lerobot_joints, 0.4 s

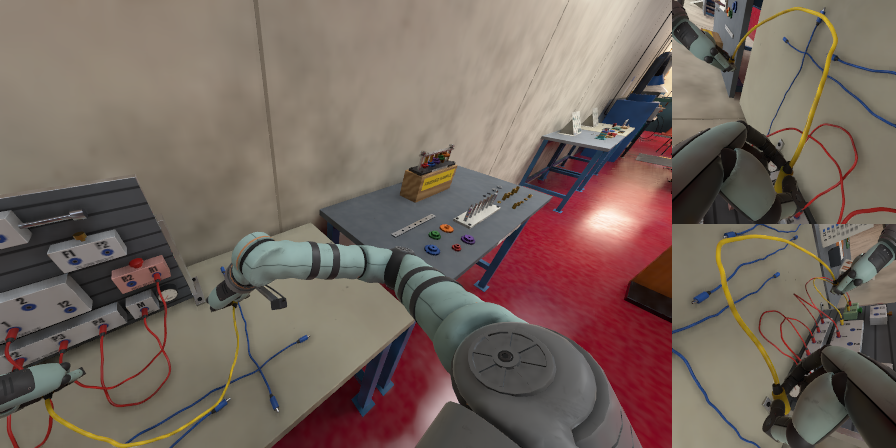R joints 55 43 -46 115 76 -89 6, 488 -83 193, 46 -25 -85, 20 96 -17, 3, tips 15 28 90, 15 49 92, 6 37 53. L joints 48 66 -43 118 84 -71 -11, 486 205 191, 46 24 -86, -20 97 17, 3, tips 15 -28 90, 15 -48 92, 5 -38 52. Torso joints 291. Base. Head -38 31. Camera 106 -54 637, 64 -52 -57, -61 -79 5
{"right_j1.pos": 54.9, "right_j2.pos": 42.8, "right_j3.pos": -45.7, "right_j4.pos": 115.1, "right_j5.pos": 75.6, "right_j6.pos": -89.2, "right_j7.pos": 6.5, "right_grip.pos": 3, "right_thumb_x.pos": 15.1, "right_thumb_y.pos": 27.7, "right_thumb_z.pos": 90.4, "right_index_x.pos": 15.4, "right_index_y.pos": 48.6, "right_index_z.pos": 91.7, "right_middle_x.pos": 5.7, "right_middle_y.pos": 37.2, "right_middle_z.pos": 52.9, "left_j1.pos": 47.8, "left_j2.pos": 65.8, "left_j3.pos": -42.6, "left_j4.pos": 118.5, "left_j5.pos": 84.0, "left_j6.pos": -70.7, "left_j7.pos": -11.3, "left_grip.pos": 3, "left_thumb_x.pos": 14.6, "left_thumb_y.pos": -28.0, "left_thumb_z.pos": 89.9, "left_index_x.pos": 15.3, "left_index_y.pos": -48.3, "left_index_z.pos": 91.6, "left_middle_x.pos": 5.4, "left_middle_y.pos": -38.0, "left_middle_z.pos": 52.3, "t1.pos": 290.8, "forward.pos": 0.0, "left.pos": 0.0, "turn_left.pos": 0.0, "pan.pos": -37.6, "tilt.pos": 31.0}

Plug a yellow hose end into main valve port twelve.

{"right_j1.pos": 54.5, "right_j2.pos": 43.5, "right_j3.pos": -45.5, "right_j4.pos": 116.3, "right_j5.pos": 75.6, "right_j6.pos": -89.3, "right_j7.pos": 7.0, "right_grip.pos": 0, "right_thumb_x.pos": 15.9, "right_thumb_y.pos": 35.2, "right_thumb_z.pos": 87.2, "right_index_x.pos": 16.7, "right_index_y.pos": 41.6, "right_index_z.pos": 87.9, "right_middle_x.pos": 5.7, "right_middle_y.pos": 37.3, "right_middle_z.pos": 53.6, "left_j1.pos": 47.9, "left_j2.pos": 66.0, "left_j3.pos": -42.6, "left_j4.pos": 119.6, "left_j5.pos": 83.6, "left_j6.pos": -71.2, "left_j7.pos": -10.2, "left_grip.pos": 0, "left_thumb_x.pos": 15.4, "left_thumb_y.pos": -34.6, "left_thumb_z.pos": 87.5, "left_index_x.pos": 16.3, "left_index_y.pos": -42.4, "left_index_z.pos": 88.2, "left_middle_x.pos": 5.4, "left_middle_y.pos": -37.5, "left_middle_z.pos": 53.0, "t1.pos": 290.8, "forward.pos": 77.5, "left.pos": 52.2, "turn_left.pos": 0.0, "pan.pos": -37.6, "tilt.pos": 31.0}
